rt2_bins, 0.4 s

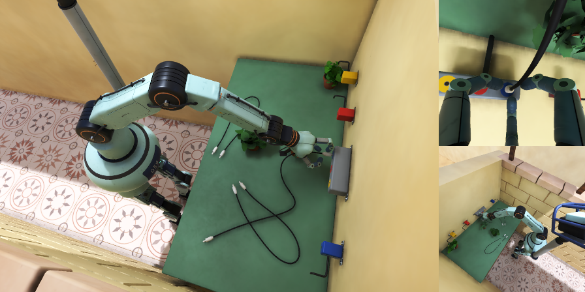R 770 142 147, 76 13 -63, 10 95 31, 32, tips 0 -24 132, 21 12 133, -21 12 132. Base. Camera 651 -341 1043, -26 42 -87, 95 28 -15

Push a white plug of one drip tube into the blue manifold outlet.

0 131 128 128 125 78 122 220 128 131 128 122 125 128 133 126 128 128 128 128
